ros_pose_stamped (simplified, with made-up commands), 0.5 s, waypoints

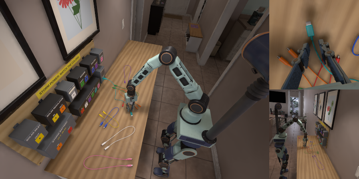R 484 -61 26, -2 4 -100, 85 53 0, 28. Base. Camera 335 625 992, 13 -69 -71, -97 -25 7
pose: {position: {x: 0.4836, y: -0.0606, z: 0.0258}, orientation: {x: -0.487, y: -0.873, z: -0.013, w: 0.020}}
gripper: {position: 0.0275}
base: {forward: 0.0000, left: 0.0000, turn_left: 0.000}

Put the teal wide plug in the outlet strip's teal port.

pose: {position: {x: 0.4836, y: -0.0606, z: 0.0428}, orientation: {x: -0.487, y: -0.873, z: -0.013, w: 0.020}}
gripper: {position: 0.0300}
base: {forward: 0.0002, left: -0.0001, turn_left: 0.000}
